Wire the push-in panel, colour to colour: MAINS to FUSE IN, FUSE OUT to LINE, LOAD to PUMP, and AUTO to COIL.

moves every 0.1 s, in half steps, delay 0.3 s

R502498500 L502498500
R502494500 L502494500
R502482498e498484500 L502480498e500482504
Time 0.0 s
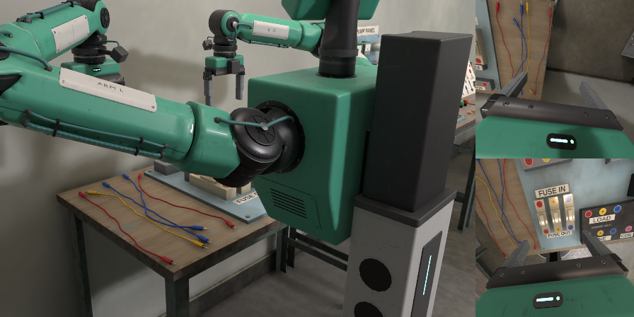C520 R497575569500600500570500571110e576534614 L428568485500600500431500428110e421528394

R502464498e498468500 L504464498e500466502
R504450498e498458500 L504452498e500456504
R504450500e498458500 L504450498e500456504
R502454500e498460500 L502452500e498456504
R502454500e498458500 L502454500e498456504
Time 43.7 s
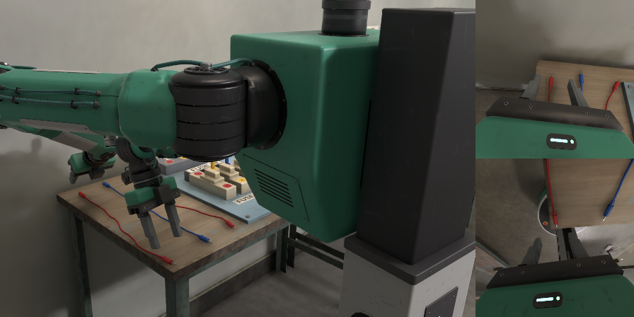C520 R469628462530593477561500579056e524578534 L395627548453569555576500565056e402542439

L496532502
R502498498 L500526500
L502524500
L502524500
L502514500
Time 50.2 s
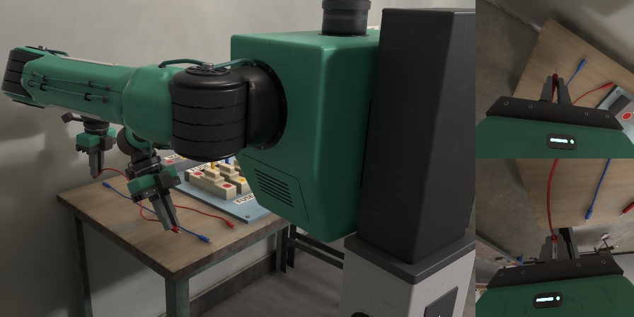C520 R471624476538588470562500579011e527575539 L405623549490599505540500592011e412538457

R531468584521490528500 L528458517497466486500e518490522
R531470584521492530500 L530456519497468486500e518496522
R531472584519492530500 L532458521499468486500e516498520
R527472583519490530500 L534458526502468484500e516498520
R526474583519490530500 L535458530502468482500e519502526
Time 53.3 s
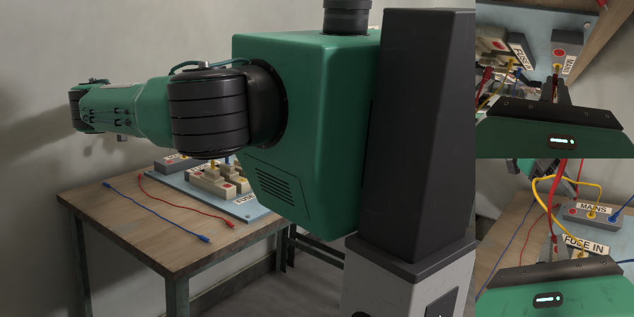C520 R477613568426563523529500596011e608567571 L451613593553573543437500577011e432557477

R506536499 L496524496
R506538499 L496532496
R502530498 L498528496
R500522496 L500520496
R500518496 L502516496
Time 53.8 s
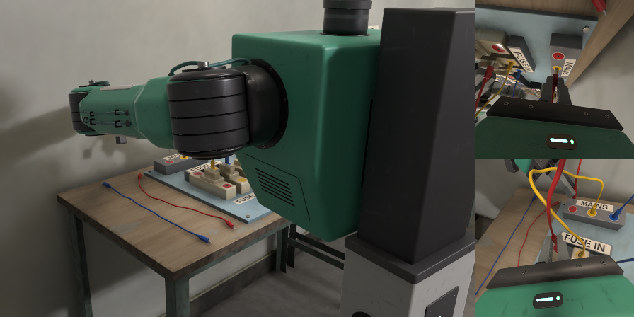C520 R477616568426563523529500596011e609569571 L451616593553573543437500577011e432558478

R500512498 L502510496
R500508498 L500506498
R500508498 L498508498
R500512496 L500514496
R500518498 L501518494
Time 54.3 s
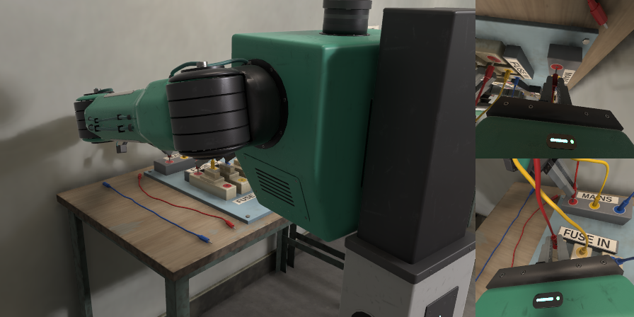C520 R478623568426563523529500596011e609573569 L451622593553573543437500577011e434562478

R500522500 L500522496
R500514500 L500516496
hold
R500510500498500498500
hold
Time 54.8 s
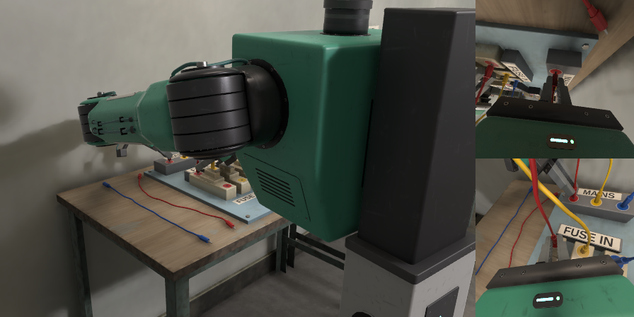C520 R478626568425562523529500596011e609574569 L450625593553572544437500577011e436564479

hold
R500518498 L502520498
R500526498 L502528496
R500532498 L502534496e519510510
R500540498 L502538496
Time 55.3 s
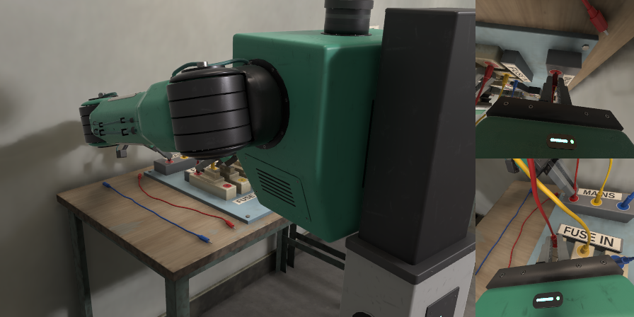C520 R478626568425562523529500596011e609575569 L450625593554572544437500577011e437565479

R500542498 L502542496
R500540498 L502538496
R500526498 L502520496
R502514496 L502504496
R502510496 L502500496
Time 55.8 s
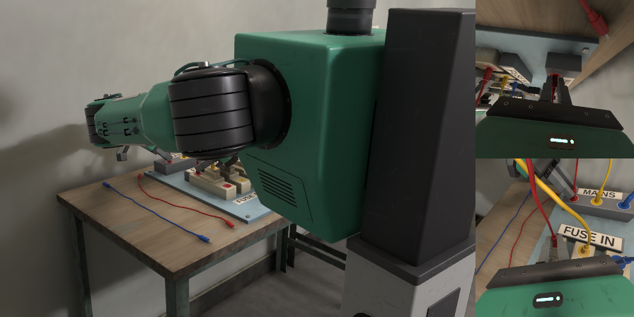C520 R477626568424561523529501596011e609576568 L450627593554571546436499577011e439566480

hold
hold
L502500496500500502500
R500508496500500496511
R500504498
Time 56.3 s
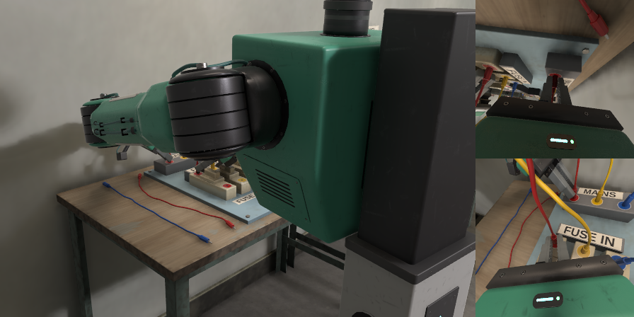C520 R477627568424562522529500596011e609575568 L450627593554572544437500577011e437565479

R499502494
R499500492
R499498492
R501494492
R501492494
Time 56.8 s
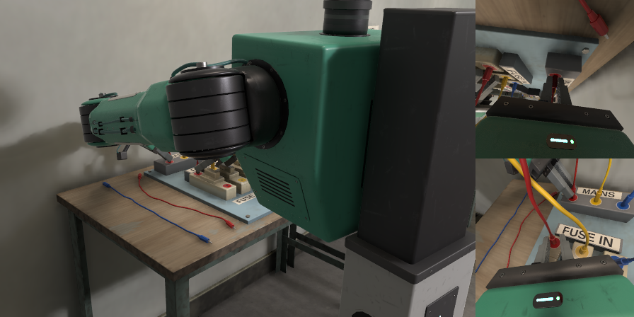C520 R477627569425563522529500596021e609574569 L450627593553573544437500577011e436565479

hold
hold
R500500498500500500478
hold
hold
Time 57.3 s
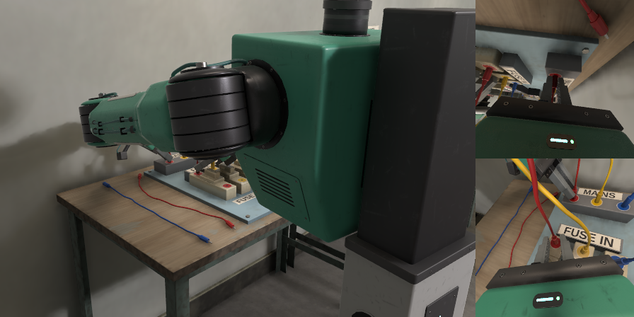C520 R477626568426563522529500596022e609574569 L450627593553573544436500577011e436565479

hold
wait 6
R500510498
R500520498
R502528498
R500532498
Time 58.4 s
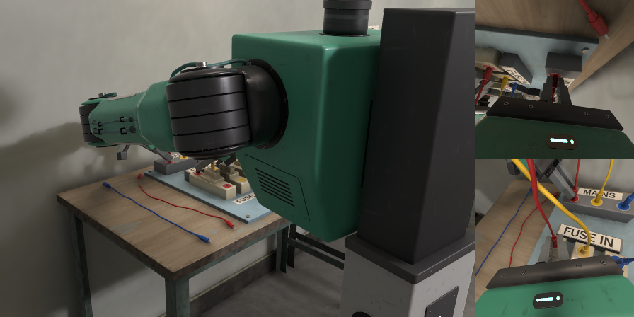C520 R477626568425563522529500596011e609574569 L450627593553573544436500577011e436565479

R500534498
R500532498
R502520498
R502510498
R500508498
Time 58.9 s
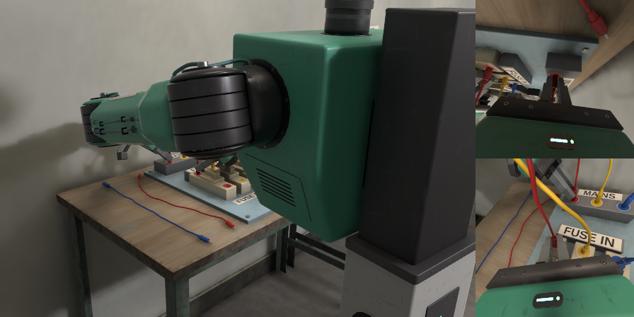C520 R477626568423560523528500596011e609576568 L450627593552573544436499577011e437565479

hold
R500506498
hold
R500506498500500498517 L502500496500500500516
hold
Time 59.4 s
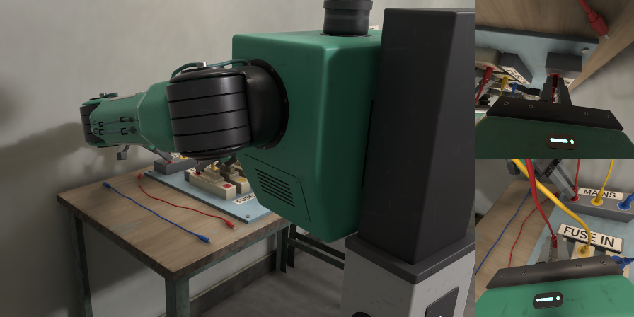C520 R477626568425562522528500596011e609575569 L450627593553573544436500577011e437565479

L500498496
hold
R503504488500500498500 L497492494
R518490484 L486478484
R534472479500500498500 L473458473498502502500
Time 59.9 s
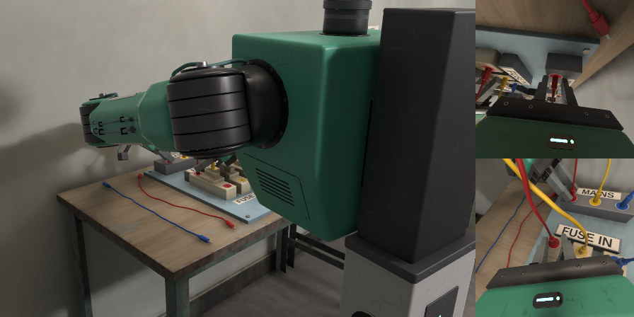C520 R478626569425562522529500596027e609575569 L451628593553573544436500577027e436565479

R536448482499502492500 L469440471493506509500
R521426490495504485500 L476436477488510517500e498446516
R509430491492504477500 L479448486484516522500e525444529
R506446485491506471500 L479458488483518524500e538452542
R515464467489508467500 L481464488483520526500
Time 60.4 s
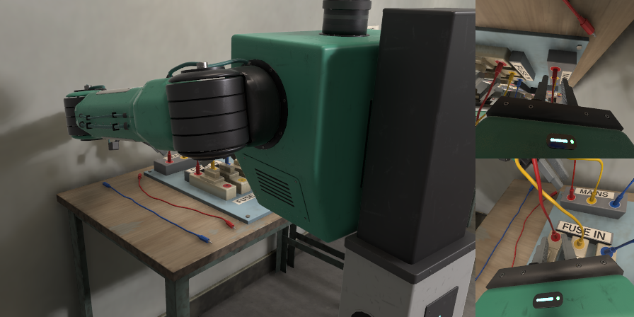C520 R483619566428566523530500595028e613571569 L445618589551576540439500579027e430560475

R529476455487508467500 L478464484483520528500
R536492447487508468500 L476464481485520529500
R536504445487508468500e463480506 L472464481487522527500
R534514445487508468500e463482506 L468470479487522527500
R532518445487508468500e461492504 L466474476489522529500
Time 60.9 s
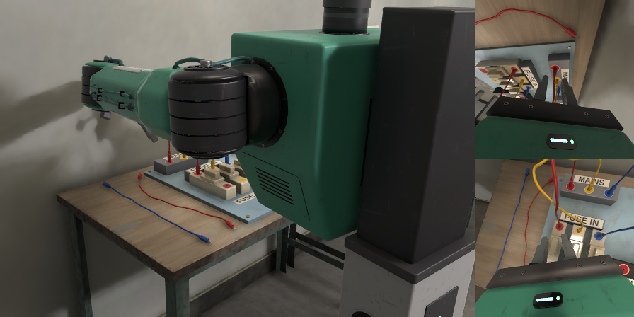C520 R488608560450585519537500593028e605557574 L439608586536591519453500588027e437546483

R532518445485508468500 L464480474491524529500
R530518445485508468500 L461484470493524527500
R528520445485508468500 L461492470493524527500
R524520444485508470500 L461498470495524528500e485480488
R524520444485508470500 L465504470495526528500e482482484
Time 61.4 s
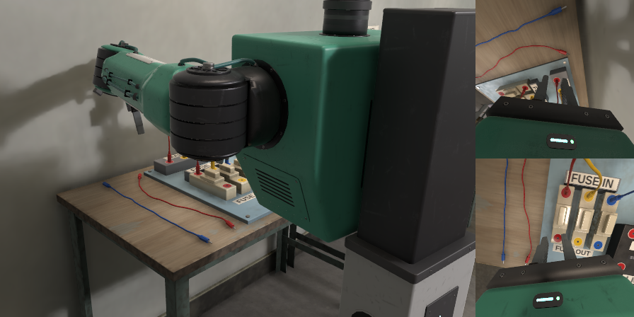C520 R497612546478597510544500590028e596554575 L430601581513599504473500596027e443539488

R522520444483508470500 L465506470497526526500e478482484
R518520442483508470500 L469514473499528524500
R516518443483508470500 L470518475501528524500
R514516443483508472500 L474522477501528524500
R512516443481510472500 L476522479503528524500
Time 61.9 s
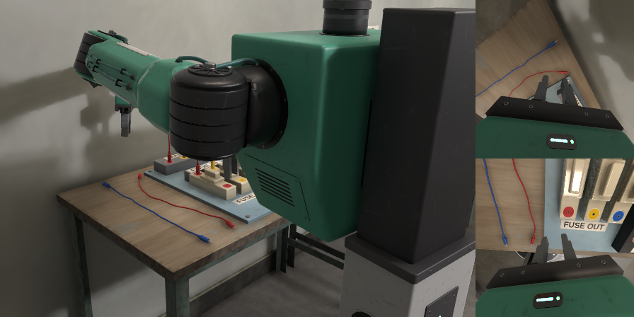C520 R504618531506600497550500586028e584556574 L420602574489599500497500600027e437532483

R508516443481510472500 L480520484503528524500
R506514442481508472528 L482522484506528523529e484490484
R502512444481508474500 L483526486506530521500e486490484
R500512444481508474500 L485524486508530521500e482498484
R496510443481508474500 L489526489508530519500e478512482
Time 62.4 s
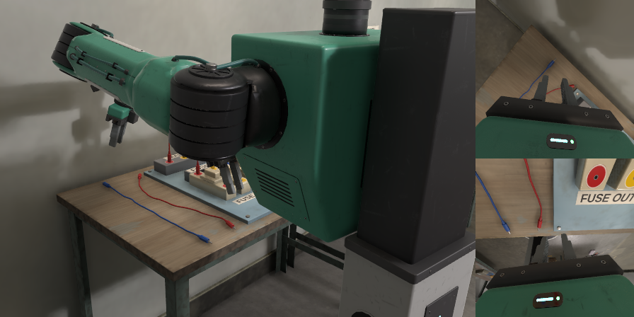C520 R506623516531593479557500582028e573562570 L413608569467594508523500597027e429528476

R494508443479508474500 L491526491510530519500e472522475
R490506445478510476500 L493526493510532517500e474522477
R489504447478510476500 L494524495510532517500e475522473
R488502446478508476500 L494526495512532515500e472534475
R484502444478508476500 L498532496513530513500e475534473
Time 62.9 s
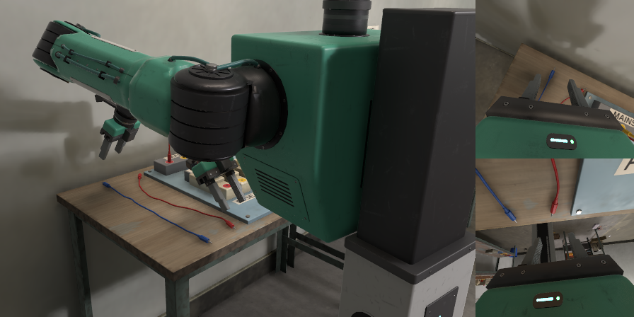C520 R506626501550577459563500577056e562571564 L410616567455586526550500587056e423528470

R486502446484506482500 L496536498509522509500
R489502455489504491500 L498538500504512504500
R495500473494502495500 L500526502502504502500
R501498490
hold
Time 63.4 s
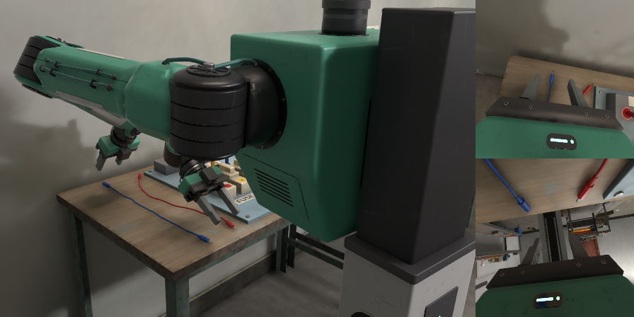C520 R502627487560557444568500573056e553580556 L408625566455577544570500572056e416534463

hold
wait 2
R502500500 L502496500
L504496502
R504498500
hold
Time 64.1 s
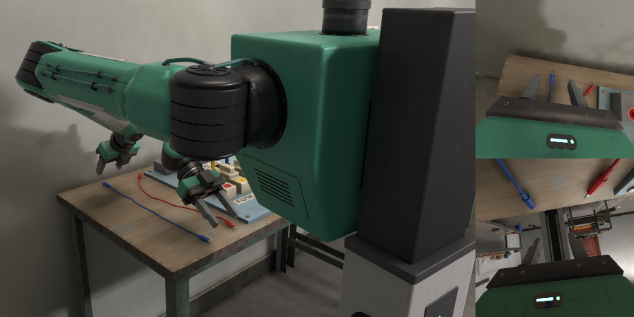C520 R501627485560555443569500572056e551582555 L408627567454577545570500571056e416536464

hold
hold
L496516500500500500471
Re500500500 L490532503e504540504
L487540505e504554504
L488538503e504550502
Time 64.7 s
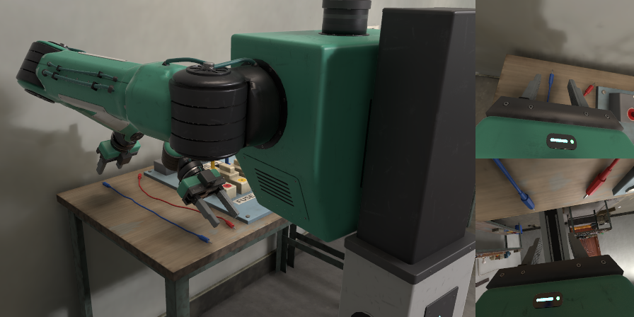C520 R501627485560555443569500572056e552582555 L408627567454577545570500571056e417536464

L494532501e507536507
L498526500
L500522500
L502522498
L502514498
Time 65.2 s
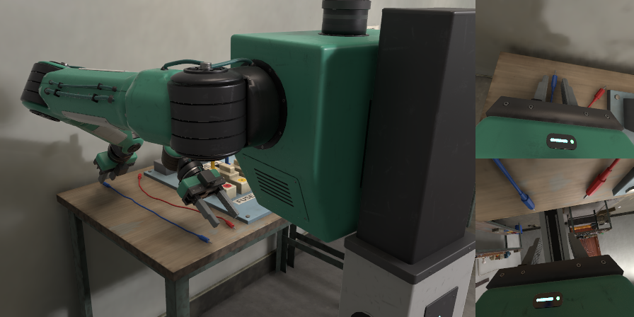C520 R501627485560555443569500572056e551582555 L405637568455577545570500571027e417546464

hold
R500500500
L502506498500500500473
hold
hold
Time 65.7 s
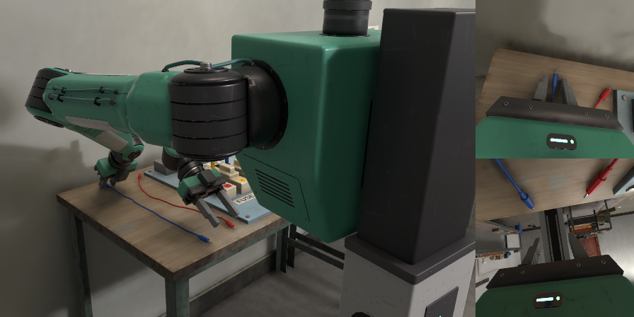C520 R501626485560556443569500572056e551582555 L405640568454577545570500571027e418549465

hold
hold
hold
hold
R490498503 L506488501498500496500
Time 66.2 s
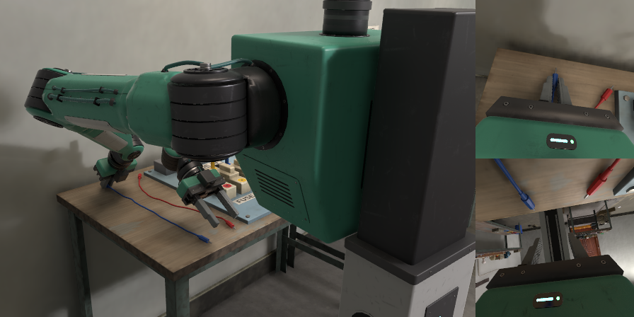C520 R501627485560555443569500572056e551582555 L404640568453576545570501572011e418549465

R475498507 L506470501497498494500
R463496510 L507458495491492491500
R457496512e461474488 L513458487485486486500
R452498513e453460487 L518460486484484482500
R454498515e457470483 L517466488484486480500
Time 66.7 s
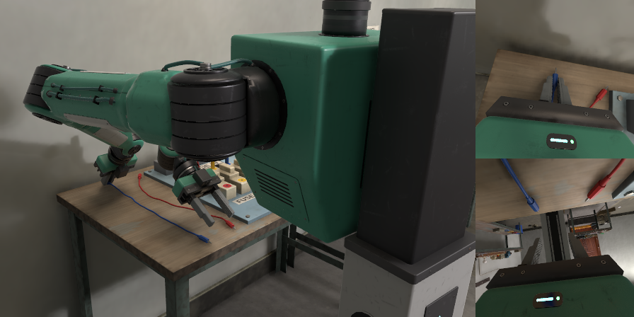C520 R497627487560555442569500572056e549582554 L405637568455579543569500572011e418547465

R465500512 L513470491488490485500
R477500508 L511476493491492489500
R490498503 L509486495
hold
L502496498500500500500
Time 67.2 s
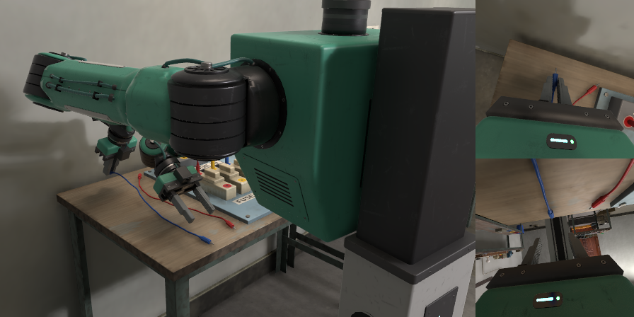C520 R486626490560555443569500572056e539576550 L408628565464589527560500580011e418541466

hold
R504502498500500500471
R511518495
R517534490500498502500
R519542488
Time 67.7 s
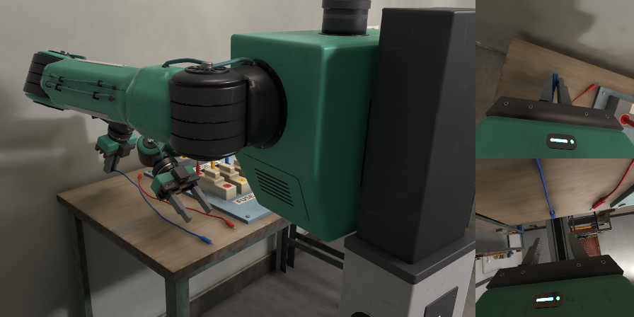C520 R485626490560555443569500572056e538575549 L409627565465590525559500581011e418541466

R517540490500498500500
R513536493
R509530495
R504528496
R502526498
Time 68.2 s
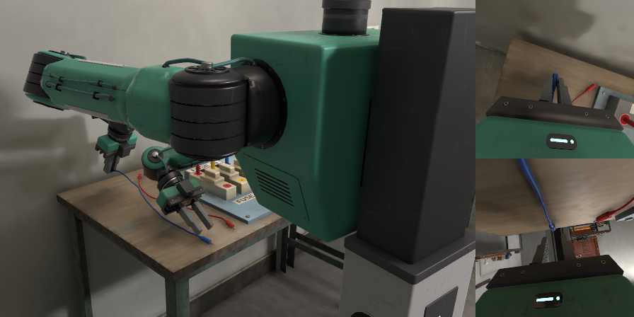C520 R489636488561555443568500573027e540580548 L409627565465590525559500581011e418541466

R502516500
R502508500502500502473
L502500500
hold
hold
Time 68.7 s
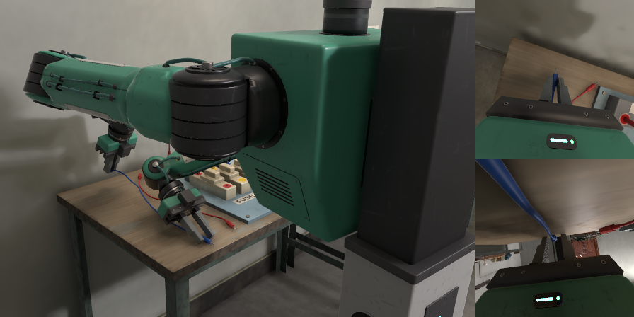C520 R489641488562555444568500574025e540583546 L409627565465590526559500581011e418541466

hold
hold
R498484496 L517490494
R502456498504502504500 L536480486498496496500
R517428510507504509500e526456543 L552460467493490489500e496470496
R534418524511508513500e546442561 L559442452488484485500
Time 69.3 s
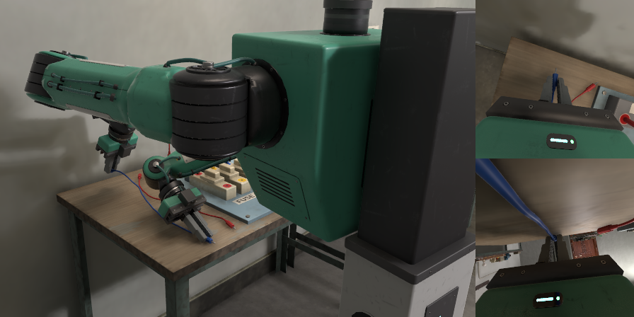C520 R489641488562555444567500574011e540583546 L410627565465590525559500581011e418541466

R548424541516512518500e569440570 L560434444486480480500
R555440552522514520500 L556436444486480476500
R560454563524514521500 L554436443487478474500
R561460567524514521500 L558436444487478474500
R561466569526514521500 L562436446487478474500e488476477
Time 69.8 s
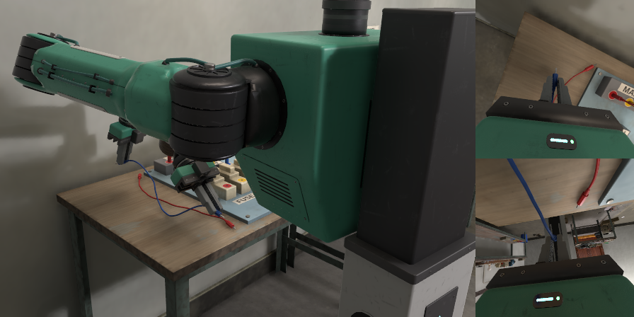C520 R496623494551568447572500569011e550572559 L423615555474595515548499588011e416532462

R561468571526514519500 L565440451489478473500e492478483
R559470574526512519500 L573442457491478473500e493484485
R556472576528512519500 L580448464491480473500e498492496
R556474578528514517500 L589456475491480473500e502498502
R556474580528514517500 L594466486493478471500e507504513
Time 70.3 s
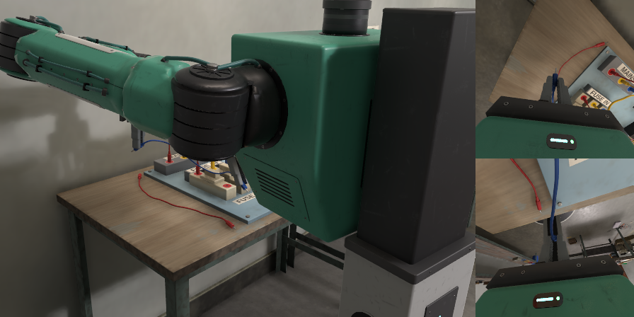C520 R512614513529587460581500559011e577558572 L439599541496600502530499596011e411525455

R554476582528514517500 L597478498495478471500e508514517
R554476582531514515500 L598488508497478472500e512520523
R552478584531514513500 L599498518497480472500e517528532
R552480584531514513500 L596504526499480472500e519536534
R553482586531514513500 L591512534501480472500e519540532
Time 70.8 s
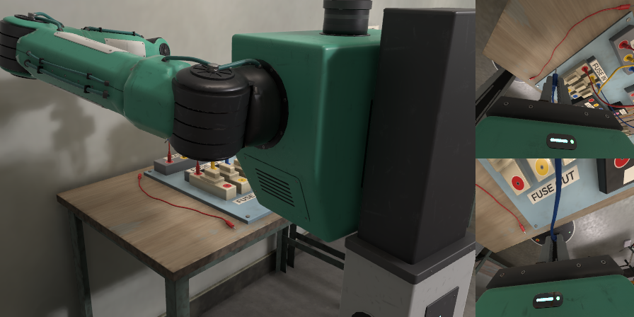C520 R527607535509598482588501548011e606547575 L463590538521598498510500599011e412524455

R553482586531514513500 L587516537503478472500e521548534
R553486586531514513500 L584520539503478472500e523550535
R554490584533514511500 L582522541503480470500e521550528
R556494584533514510500 L578526542505480470500
R556498582533514510500 L576528544507478473500
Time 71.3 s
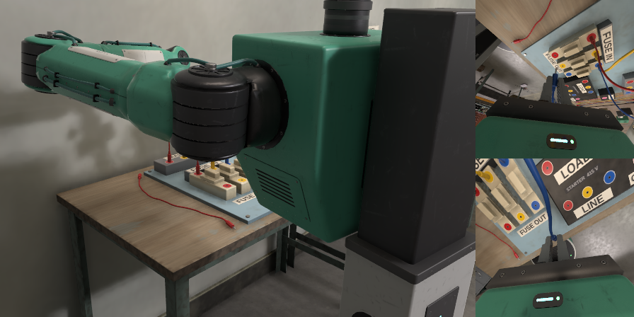C520 R541602558496599510593501536011e632542569 L488593547545589504491500600011e417533464

R558504582533514510500 L574530546509478473500
R560512579533512508500 L572534546509480473500e530562523
R560524577532512505500 L568540545509482475500e536560526
R555534568528512505500 L564546543508482479500
R538542544518508504500 L545548529505488486500
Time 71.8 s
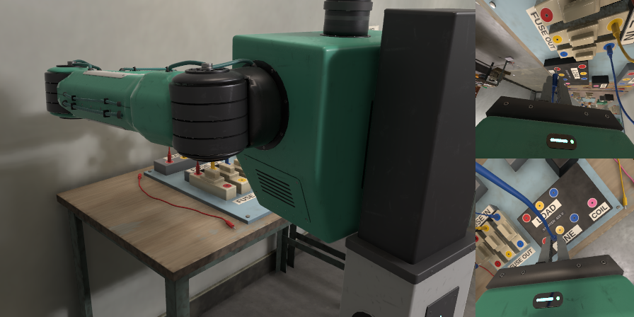C520 R557603581490591539597501524011e653542558 L509601559564574518472500596011e423547471

R520540520 L521542514505494494500
R508524505 L506524503
R502506498502500500500
hold
hold
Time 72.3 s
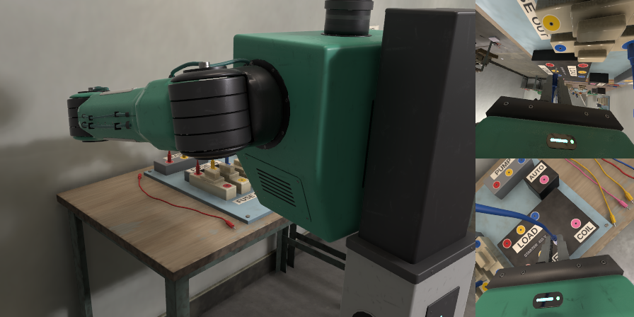C520 R567613594490583554598500518011e662544551 L521613568571564529462500593011e431561476

R498498498
hold
L496498498
hold
L498500496
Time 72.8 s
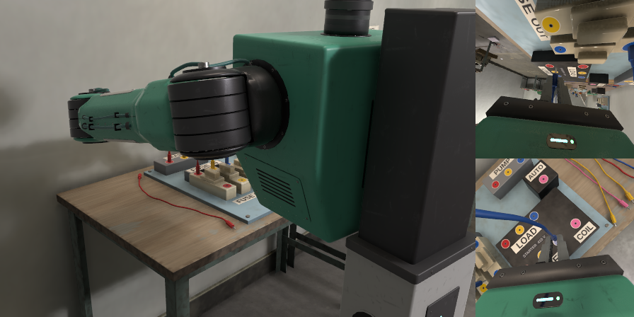C520 R567613594490583555598500518011e662544551 L521613568571564529462500593011e431562476

hold
hold
hold
R502512496 L496512498
R504528496 L492526499500500498500
R504534496 L494532499
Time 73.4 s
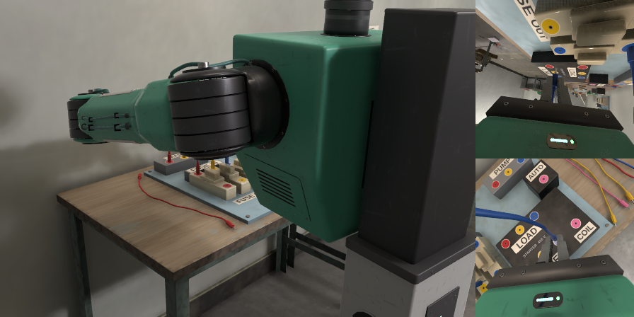C520 R567613594490583555598500518011e662544551 L521613568571564529462500593011e431562475

R500528498 L498528498
R500522496 L500520498e508510503
R500516496 L500516496
R500510498 L500510496
R498508498 L500510496
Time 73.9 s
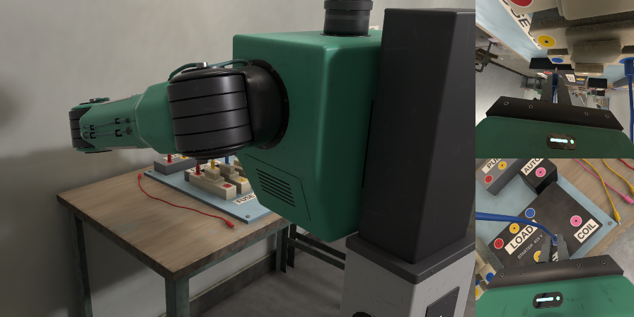C520 R568619594490583555598500518011e661546552 L520620568572564529462500593011e432567474

R498510498 L500510498
R500512498 L500512498
R500516498 L498516498
R500518498e489498509 L498518498
R500516498e487498509 L500516498
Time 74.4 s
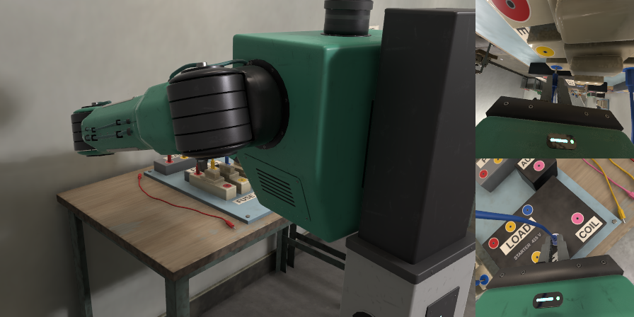C520 R568623594490583555598500518011e660547552 L520623568571564529462500593011e433569474

Re491502505
hold
R500510498496500500500
hold
R500512498 L500510498
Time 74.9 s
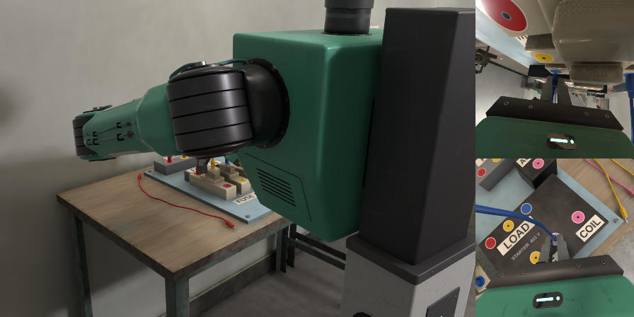C520 R568625594490582556598500518011e659547553 L520625568572563530462500593011e434571474

R500520498 L500518498
R500530498 L500528498
R498536498 L500536498
R500538498 L500538498
R500540498 L498538498
R500532498
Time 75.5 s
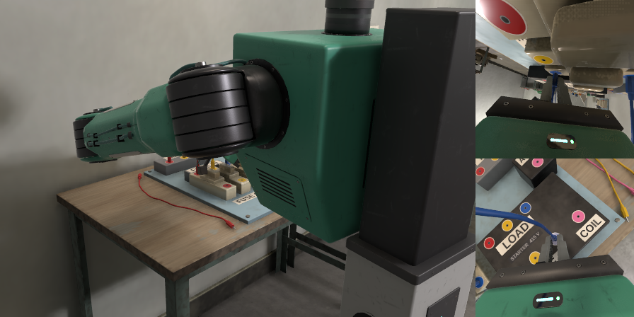C520 R568626594490582557598500517011e659547553 L520627568572563530462500593011e434572474

R500514498 L498514498
R500498498 L498498498e495474510
R500496498 L498494498e497476510
hold
hold
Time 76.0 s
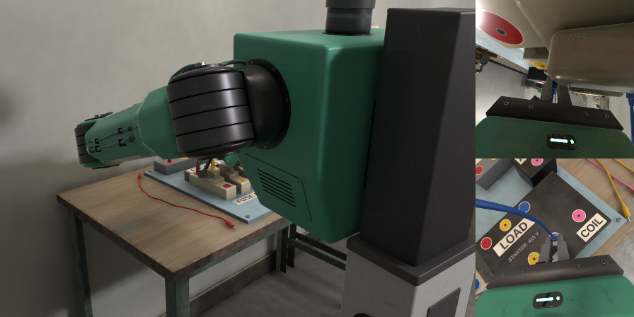C520 R568628594490581557598500517011e658548554 L520628568573561530462500593011e435575473

hold
hold
hold
R500498498500500500511
hold
